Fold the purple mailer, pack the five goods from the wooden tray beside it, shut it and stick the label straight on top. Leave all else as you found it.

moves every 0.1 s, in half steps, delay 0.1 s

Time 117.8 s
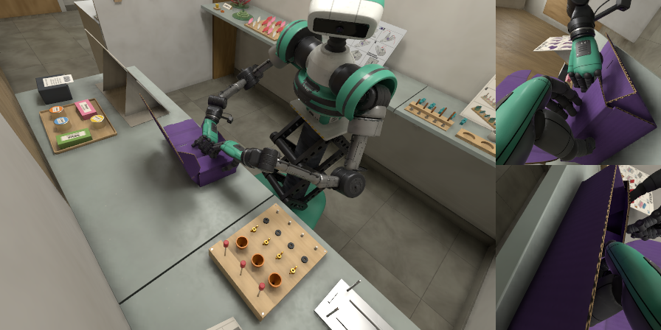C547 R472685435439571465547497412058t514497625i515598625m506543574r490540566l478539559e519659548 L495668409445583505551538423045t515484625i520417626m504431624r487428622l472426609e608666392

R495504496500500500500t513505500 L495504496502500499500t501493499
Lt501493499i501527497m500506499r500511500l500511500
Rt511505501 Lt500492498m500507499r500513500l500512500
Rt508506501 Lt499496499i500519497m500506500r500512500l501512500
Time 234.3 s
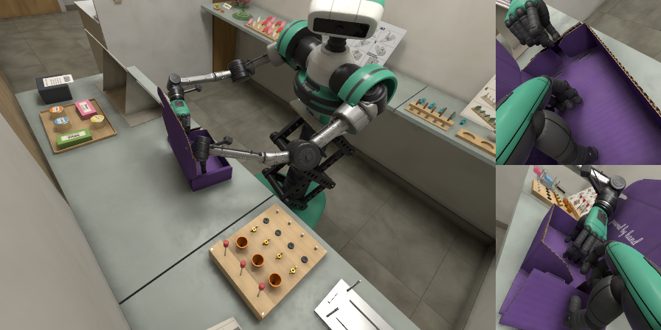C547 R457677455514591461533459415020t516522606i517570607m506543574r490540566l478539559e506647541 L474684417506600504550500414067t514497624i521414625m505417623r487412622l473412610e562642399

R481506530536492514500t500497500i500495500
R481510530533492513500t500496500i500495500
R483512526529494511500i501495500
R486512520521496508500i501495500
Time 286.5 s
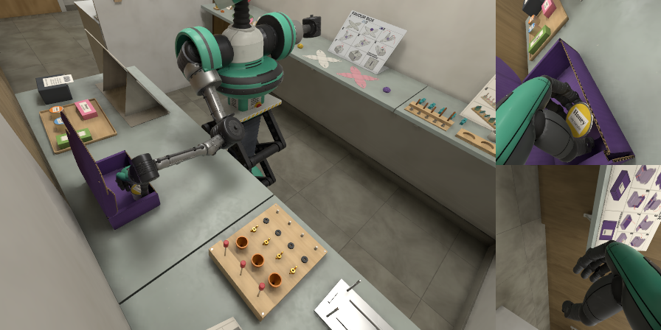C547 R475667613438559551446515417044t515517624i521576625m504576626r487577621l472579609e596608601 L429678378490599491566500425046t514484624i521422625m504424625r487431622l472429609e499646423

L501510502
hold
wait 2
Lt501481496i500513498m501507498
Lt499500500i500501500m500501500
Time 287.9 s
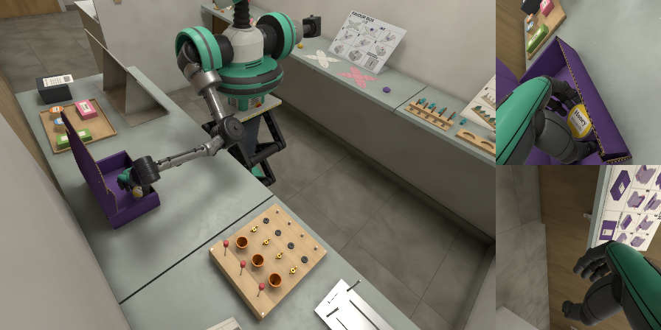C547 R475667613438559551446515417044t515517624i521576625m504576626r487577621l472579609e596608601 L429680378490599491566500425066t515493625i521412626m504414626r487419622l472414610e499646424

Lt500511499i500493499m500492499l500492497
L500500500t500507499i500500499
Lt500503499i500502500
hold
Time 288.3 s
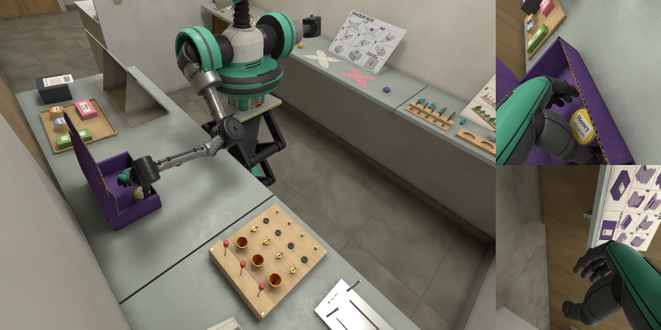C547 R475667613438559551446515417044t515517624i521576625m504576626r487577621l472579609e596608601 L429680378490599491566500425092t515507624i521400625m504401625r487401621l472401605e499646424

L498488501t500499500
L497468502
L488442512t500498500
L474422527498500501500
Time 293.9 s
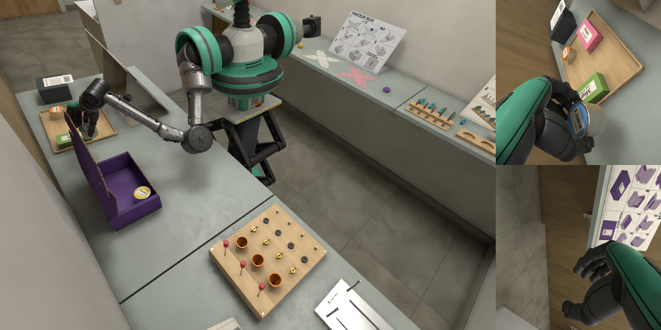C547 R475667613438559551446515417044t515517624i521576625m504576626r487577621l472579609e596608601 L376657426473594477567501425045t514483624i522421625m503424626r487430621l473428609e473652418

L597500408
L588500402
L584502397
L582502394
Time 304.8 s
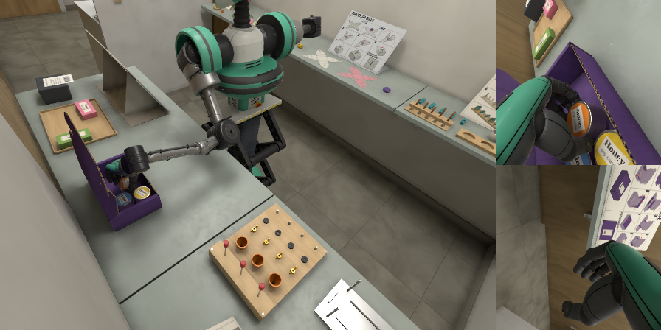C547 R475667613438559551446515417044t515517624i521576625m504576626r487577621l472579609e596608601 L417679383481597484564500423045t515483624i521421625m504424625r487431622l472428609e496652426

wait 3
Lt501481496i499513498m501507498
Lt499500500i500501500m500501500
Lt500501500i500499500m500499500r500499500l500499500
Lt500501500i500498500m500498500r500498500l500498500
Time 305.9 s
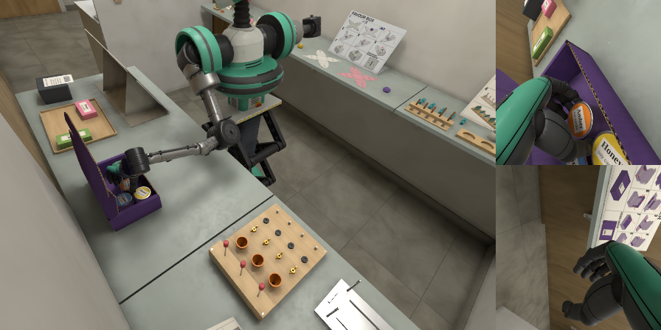C547 R475667613438559551446515417044t515517624i521576625m504576626r487577621l472579609e596608601 L417679383481597484564500423052t515486624i521418625m504421626r487428622l472425609e496652426

Lt501521499i500485500m500485500r500483501l500483497
Lt500518498i500490500r500486500
Lt500513498i500497500l500494498
Li500502500
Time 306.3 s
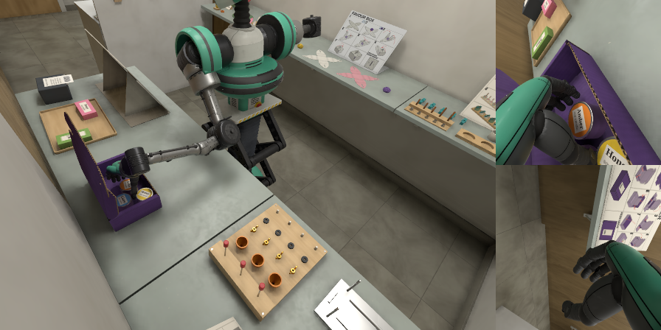C547 R475667613438559551446515417044t515517624i521576625m504576626r487577621l472579609e596608601 L417679383481597484564500423088t515506624i521401626m503405626r487408623l472405607e496652426

L501500502t501502500
Lt501498501i500501500
Lt502496501
L498496501t502495501
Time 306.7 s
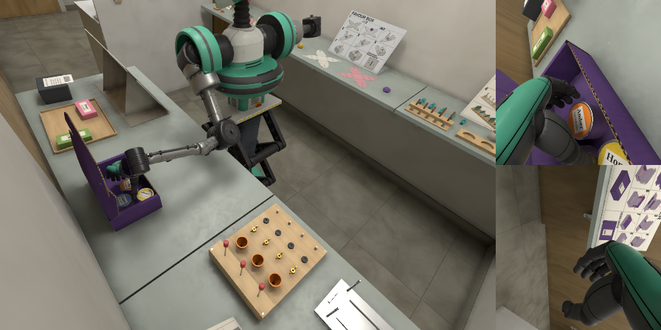C547 R475667613438559551446515417044t515517624i521576625m504576626r487577621l472579609e596608601 L417680383481597484564500423093t514511623i521403626m503404626r487404622l472403606e496652426

L498484504t502495501
L498462508t502495501
L496440516t500496501
L489424532t499498500
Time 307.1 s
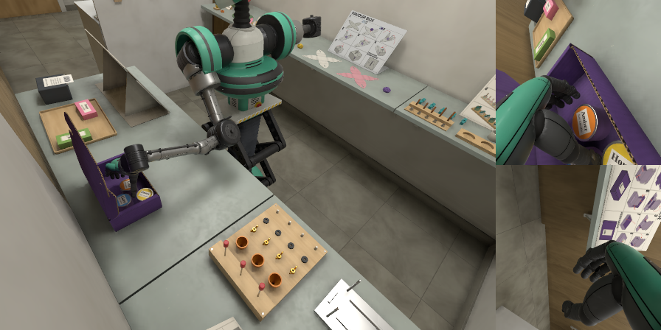C547 R475667613438559551446515417044t515517624i521576625m504576626r487577621l472579609e596608601 L417676384481597484564500423087t516505624i521403626m503404626r487404622l472403606e496651426

L467430554
L440454575500498500500e475510494
L419476587
L414486590500498500500
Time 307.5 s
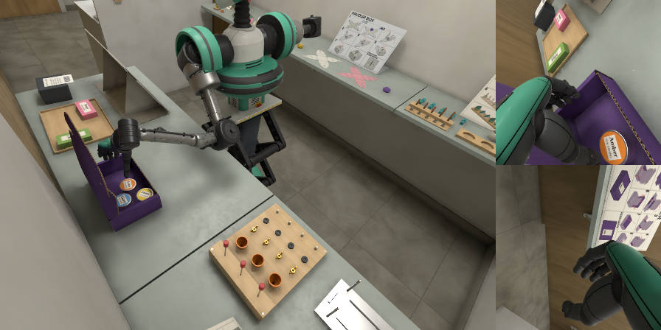C547 R475667613438559551446515417044t515517624i521576625m504576626r487577621l472579609e596608601 L408662397481597484565500424084t515503624i521403626m503404626r487404622l472403606e492651423

L410488588499498503500
L407492583499500503500
L403496576501504502500
L397502570501508502500
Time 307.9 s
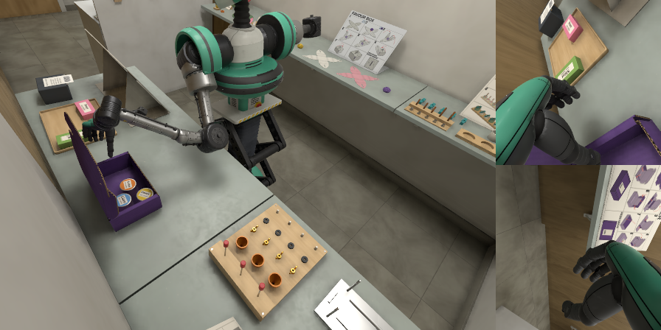C547 R475667613438559551446515417044t515517624i521576625m504576626r487577621l472579609e596608601 L391660413481597483565499424085t515503624i521403626m503404626r487404622l472403606e484652421

L391508564501510502500
L388512559499512503500
L392516557499512503500
L398518555501510502500
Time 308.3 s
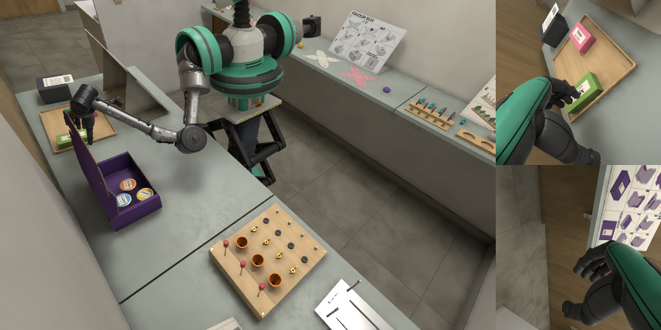C547 R475667613438559551446515417044t515517624i521576625m504576626r487577621l472579609e596608601 L369661427480597484560499420085t515503624i521403626m503404626r487404622l472403606e465651416

L410522553501508502500
L424526549
L448524538
L476512519
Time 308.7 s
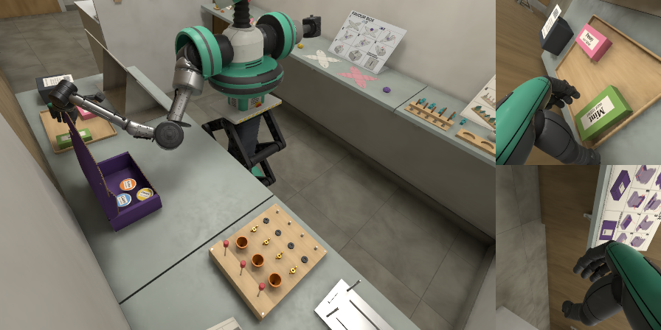C547 R475667613438560551446515417044t515517624i521576625m504576626r487577621l472579609e596608601 L350666439479597486556500417085t515503624i521403626m503404626r487404622l472403606e448648416

L495504503
hold
hold
L499500498
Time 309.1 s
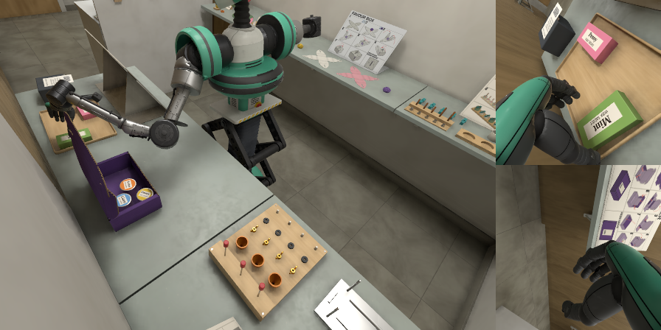C547 R475667613438559551446515417044t515517624i521576625m504576626r487577621l472579609e596608601 L347667441479597486556500417085t515503624i521403626m503404626r487404622l472403606e446648417

L499504498t500497500i500502500m501502500r500501500l500502501
L500518500t500491500i500507500m501508500r500507500l501507503
L501534502t500488500i500511500m500511500r500511500l501511503
L499542503t500488500i500511500m500511500r500511500l500511502
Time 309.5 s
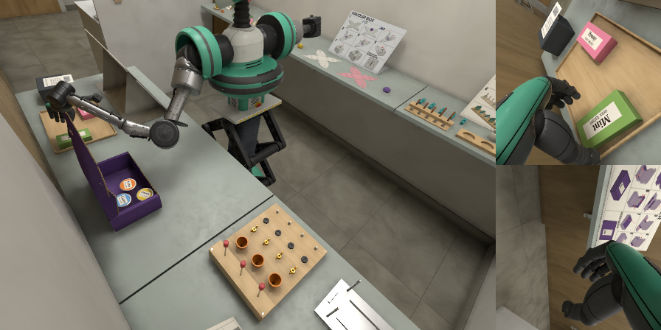C547 R475667613438559551446515417044t515517624i521576625m504576626r487577621l472579609e596608601 L347669441479597486556500417078t515499624i521406626m504407626r487406622l472405607e446649417

L501544502t500489500i500511500m500512500r500511500l500511500
L500540500t500495500i500506500m500507500r500506500l500503500
L500534500t500492499i500504499m500503499r500505500l500503500
L502522499t500491499i500504499m500501499r500504500l500503500
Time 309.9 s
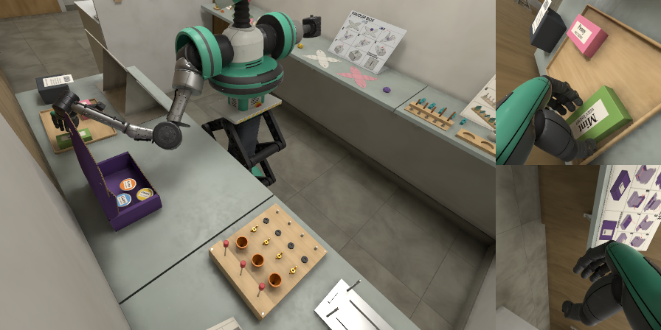C547 R475667613438560551446515417044t515517624i521576625m504576626r487577621l472579609e596608601 L347678441478597486556500417051t515486624i521419626m504421626r487420622l473419609e448651418

Lt501493500i500503500m500499500
Lm500501500
Lt503495500
hold
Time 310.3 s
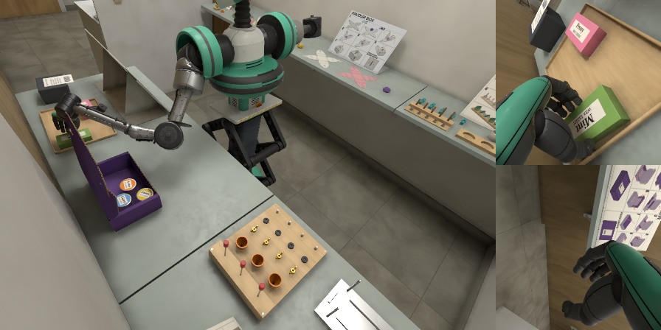C547 R476667614438559551446515417044t515517624i521576625m504576626r487577621l472579609e596608601 L347678441477596486556501417052t514486624i521418625m503421625r487423622l473422609e449651419

hold
L505482501
L515450503
L536424495500498500500t501493500i500505500m501502501r500502499l500502500
L565418480500496500500t499493499i500505499m500504500r500501499l500501500
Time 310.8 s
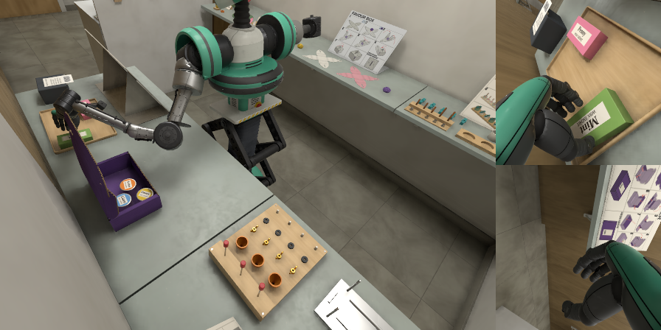C547 R475667613438560551446515417044t515517624i521576625m504576626r487577621l472579609e596608601 L348674442478597486556500417046t516482624i521421625m504422625r487424622l473422609e449651418

L585432459500494500500t499501500i500502500m500501500l500499500
L572458457499494498500i500501500m500501500r500499500l500499500
L536484474
L508498493
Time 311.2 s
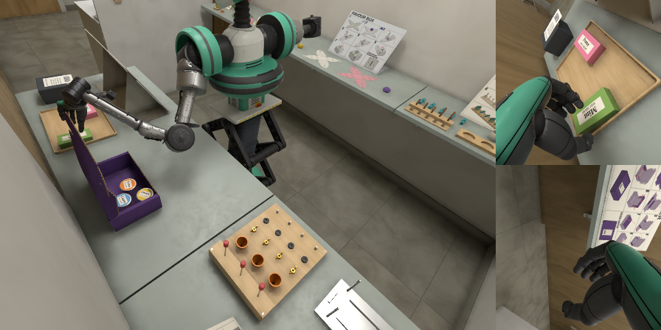C547 R476667613438559551446515417044t515517624i521576625m504576626r487577621l472579609e596608601 L364660435478596484559500419042t515481624i521424625m504424625r487424621l473422609e460651416

hold
L500500500
hold
L495502503t500505500i500495500m500495500r500495500l500495500
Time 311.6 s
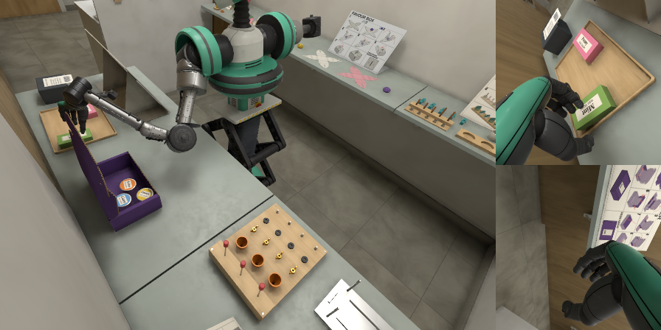C547 R475667613438560551446515417044t515517624i521576625m504576626r487577621l472579609e596608601 L364660435479597484559500419042t515481624i521424625m504424625r487424621l473422609e460650416

L477510509499502498500t500511500i500490500m500490500r500489500l500490500
L462516515499504498500t500516500i500485500m500485500r500485500l500486498
L457518518499506498500t500514500i500487500m500487500r500487500l500489498
L459518517499506498500l500493498
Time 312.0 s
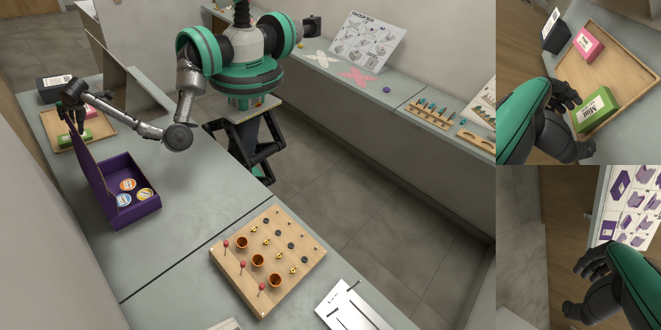C547 R475667613438559551446515417044t515517624i521576625m504576626r487577621l472579609e596608601 L360662436480597484558499418062t515491624i521414625m504414625r487414621l472412609e456650416

L461518516499504498500m500497500
L463522517499504498500
L469528514
L477530511500502500500
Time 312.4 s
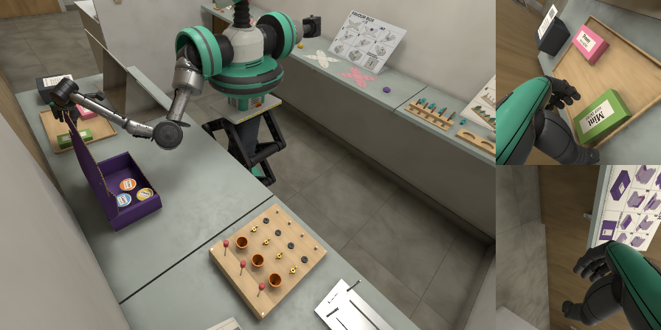C547 R475667613438559551446515417044t515517624i521576625m504576626r487577621l472579609e596608601 L350667440481597484554497416078t515500624i521407625m504407625r487406621l473407608e447648416

L484534509
L490534506
L497534502
L500534500
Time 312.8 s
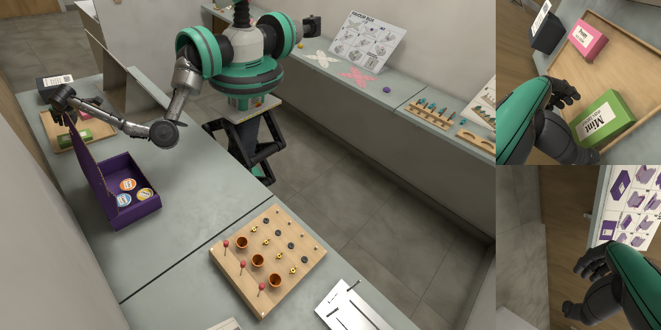C547 R475667613438559551446515417044t515517624i521576625m504576626r487577621l472579609e596608601 L347674442482597484554496416079t515500624i521407625m504407625r487406621l473407608e446649417

L500534500
L500528500
hold
hold
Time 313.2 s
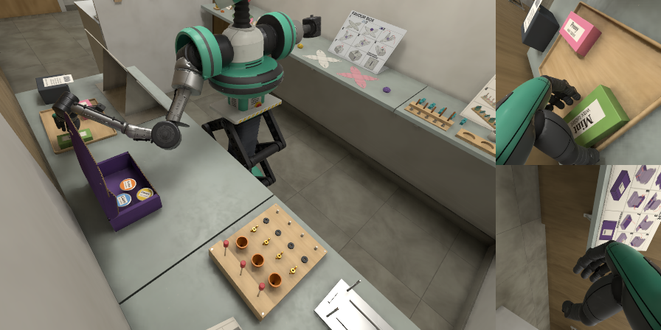C547 R475667613438559551446515417044t515517624i521576625m504576626r487577621l472579609e596608601 L347681442481597484554497416079t515500624i521407625m504407625r487406621l473407608e448651418

L500500500
hold
hold
Lt500496500i500502500m500502500r500502500l500502501
Lt500491500i500507500m500507500r500508500l500508501
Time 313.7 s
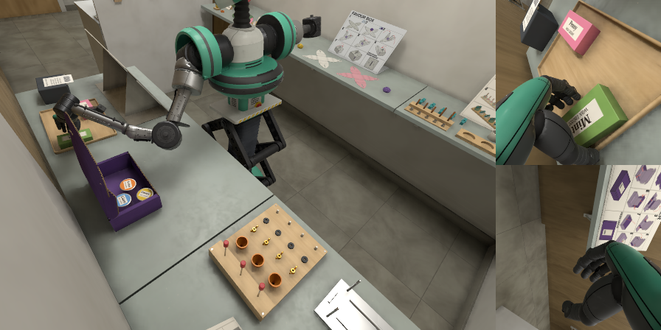C547 R475667613438559551446515417044t515517624i521576625m504576626r487577621l472579609e596608601 L347681442481597484554497416077t515499624i521407625m504407625r487406621l473408608e448651418

Lt500486500i500512500m500512500r500513500l500512501
Lt500487500i500512500m500512500r500512500l500512500
Lt500488500i500512500m500512500r500512500l500505500
Lt500498500i500501500m500500499r500501500l499500500
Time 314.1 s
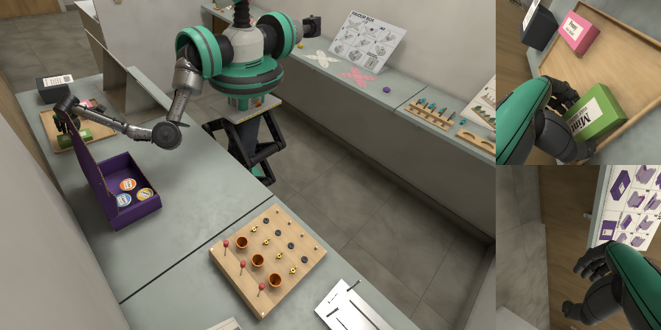C547 R475667613438559551446515417044t515517624i521576625m504576626r487577621l472579609e596608601 L347681442481597484554497416055t515488624i521418625m504418625r487419622l473421609e448651418

Lt501481498i500507499m500502499r500502500
Lt502466493i499513498m500505499r501503499l500499500
Lt503461490i499519497m500509498r501505499
Lt502463490
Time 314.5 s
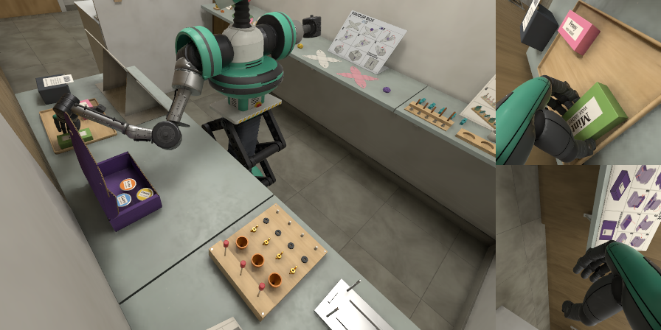C547 R475667613438559551446515417044t515517624i521576625m504576626r487577621l472579609e596608601 L347681442481597484554497416052t516486624i521419625m504418625r487419621l472420609e448651418

Lt502461489i500523496m501513498l500504500
hold
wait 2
L503488501
L504474502
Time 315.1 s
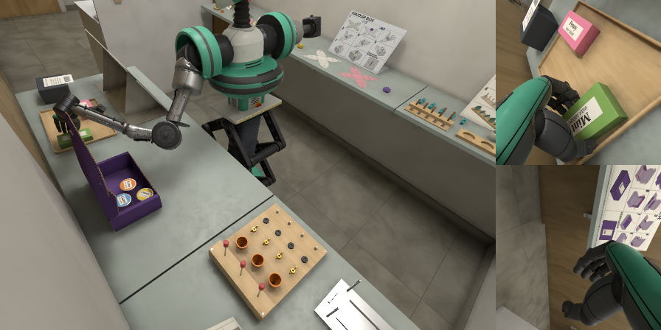C547 R475667613438559551446515417044t515517624i521576625m504576626r487577621l472579609e596608601 L347681442481597484554497416052t516486624i521419625m504419625r488419621l472424609e448651418

L508450502
L519430501
L544422488500496500500
L572428472500492500500
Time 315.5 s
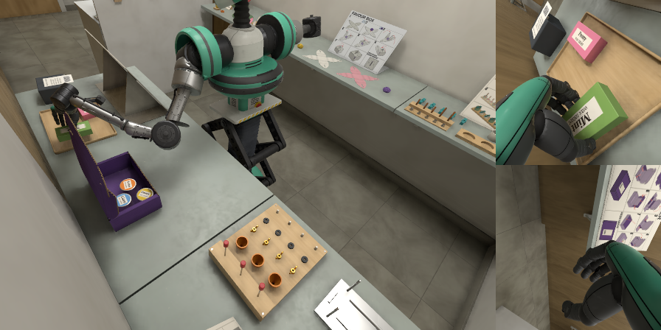C547 R475667613438560551446515417044t515517624i521576625m504576626r487577621l472579609e596608601 L350670442481597484554497416052t516486625i521419625m504419625r488419621l472424609e448649417

L590446452499490498500
L594464435499490498500
L593482425501492497500
L589492418501494497500
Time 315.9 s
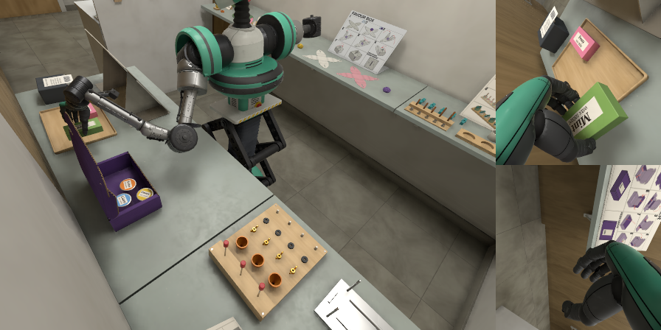C547 R475667613438559551446515417044t515517624i521576625m504576626r487577621l472579609e596608601 L369659431482597483560497420052t516486625i521419625m504419625r488419621l472424609e460650416

L587498416499494498500
L586500414499494498500
L581502417
L572504421502496499500
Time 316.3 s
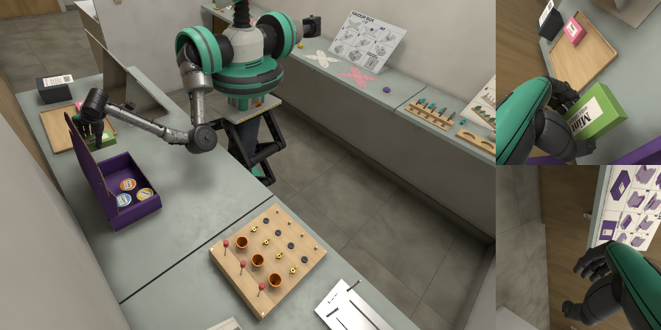C547 R475667613438559551446515417044t515517624i521576625m504576626r487577621l472579609e596608601 L387659414483597482563497422052t516486625i521419625m504419625r488419621l472424609e476652418

L561506427
L555508428
L552510430499500498500
L549510437
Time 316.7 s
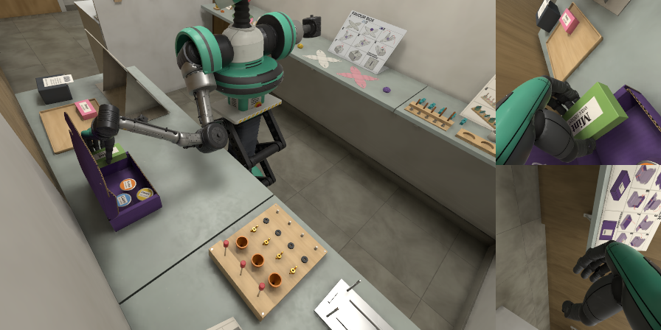C547 R475667613438559551446515417044t515517624i521576625m504576626r487577621l472579609e596608601 L399660398483597482564497423052t516486625i521419625m504419625r488419621l472424609e485651420

L531504458
hold
hold
hold
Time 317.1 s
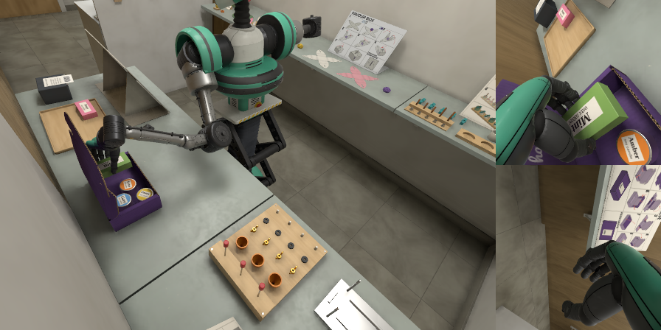C547 R475667613438559551446515417044t515517624i521576625m504576626r487577621l472579609e596608601 L405661391483597482564497423052t516486625i521419625m504419625r488419621l472424609e488649419

hold
L496526498
L492554498
L491562496501500502500t501461488m500512497
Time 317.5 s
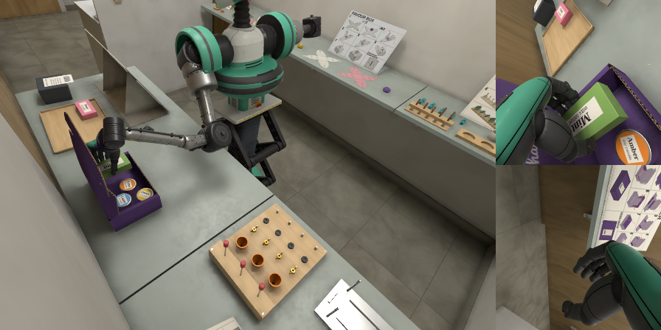C547 R475667613438559551446515417044t515517624i521576625m504576626r487577621l472579609e596608601 L404665391484597482564497423052t516486625i521419625m504419625r488419621l472424609e488649420

L492554495504500502500
L499544494505500504500
L504540495505500504500
L503534498
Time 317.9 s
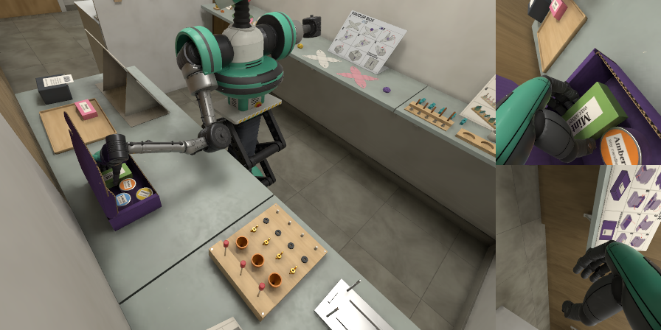C547 R475667613438559551446515417044t515517624i521576625m504576626r487577621l472579609e596608601 L403676390481597485564500423052t516486624i521419625m504419625r488419621l472424609e488653423

L501528502501500502500
L498516501
hold
L498500501
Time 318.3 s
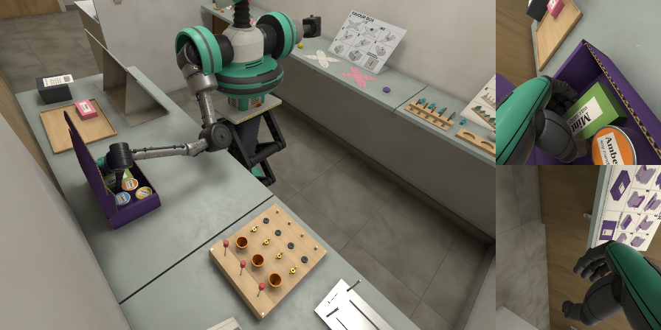C547 R475667613438559551446515417044t515517624i521576625m504576626r487577621l472579609e596608601 L403681390480597486564502423052t515486624i521419625m504419625r488419621l472424609e488655425

hold
Lt500470493i500517498m500509498r500504500
Lt500490499i500506500m500503500r500501500
Lt500501500i500499500m500499500r500499500l500499500
Lt500501500i500499500m500499500r500499500l500498500
Lt500501500i500498500m500498500r500498500l500497500
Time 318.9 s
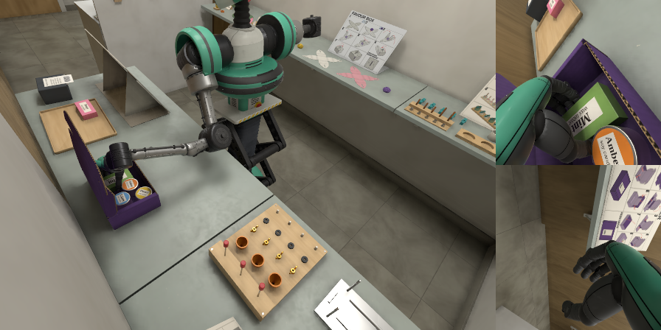C547 R475667613438559551446515417044t515517624i521576625m504576626r487577621l472579609e596608601 L403681390480597486564502423055t515488625i521418626m504418626r487418622l472423609e488655425

Lt500501500i500498500m500497500r500497500l500497500
Lt500506500i500495500m500494500r500494500l500493500
Lt500512499i500490500m500487499r500490500l500487499
Lt500510500m500485499
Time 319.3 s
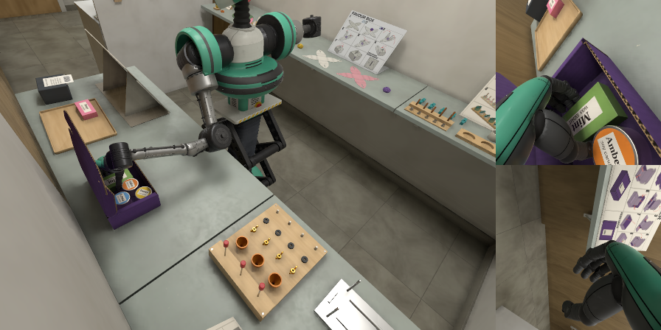C547 R475667613438559551446515417044t515517624i521576625m504576626r487577621l472579609e596608601 L403681390480597486564502423063t515492625i521413626m504414626r487413622l472416609e488655425

Lt500505500i500497500m500487499r500497500l500494499
Lm500492499l500498499
Lt500499500m500496499
Lt500499500m500499499
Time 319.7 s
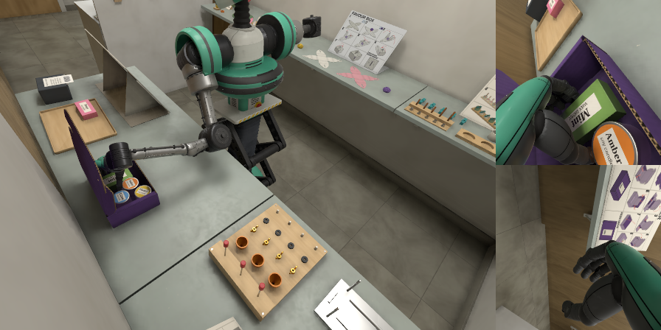C547 R475667613438559551446515417044t515517624i521576625m504576626r487577621l472579609e596608601 L403681390480597486564502423080t515499624i521408626m504400625r487408622l472409608e488655425

L502498499m500501500
L504492495m500502500
L509472495m500503500
L512448497m500505501
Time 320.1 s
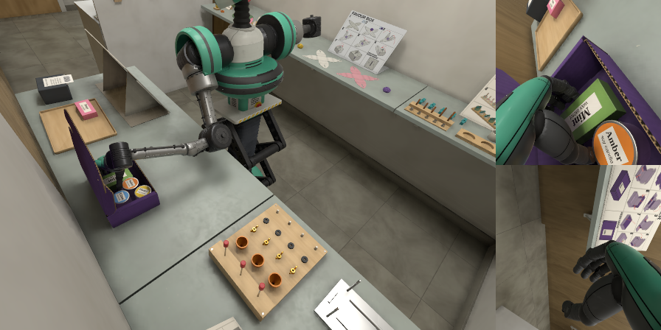C547 R475667613438560551446515417044t515517624i521576625m504576626r487577621l472579609e596608601 L404679389480597486564502423079t515498624i521408626m504402625r487408622l473410609e489654425

L514422508499502498500m500506501
L509412527496506498500m500505501
L478432562496514498500m500503500
L443462592496522498500
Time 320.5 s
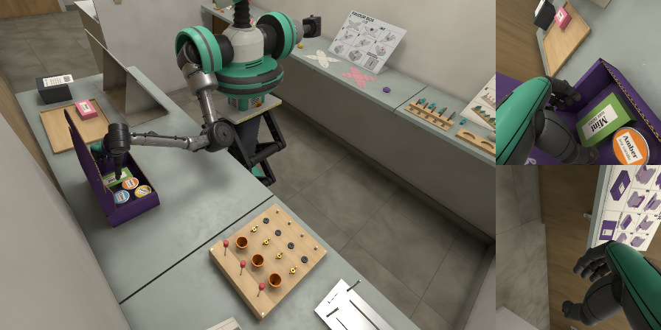C547 R475667613438559551446515417044t515517624i521576625m504576626r487577621l472579609e596608601 L406664393481597484562500421076t515498624i521408626m504408626r487408622l473410609e490651422

L421480607497528499500
L420484608497530499500
L421486607498534501500
L422490608498540501500
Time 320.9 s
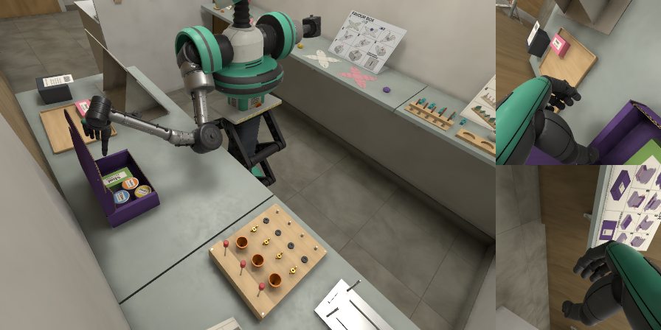C547 R475667613438560551446515417044t515517624i521576625m504576626r487577621l472579609e596608601 L390659415479597486545497411075t515498624i521408626m504409625r487408622l473410609e481650418

L422498608498548501500
L422504608498556501500
L421506607500560500500
L421506607501562502500
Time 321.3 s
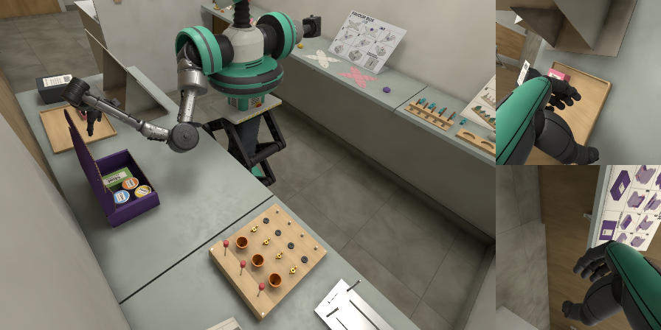C547 R475667613438559551446515417044t515517624i521576625m504576626r487577621l472579609e596608601 L374659438475596493510495401075t515498624i521408626m504409625r487408622l473410609e462647413

L421508607499562503500
L421508607499562503500
L421508609500562500500
L421508607500562500500e375418536
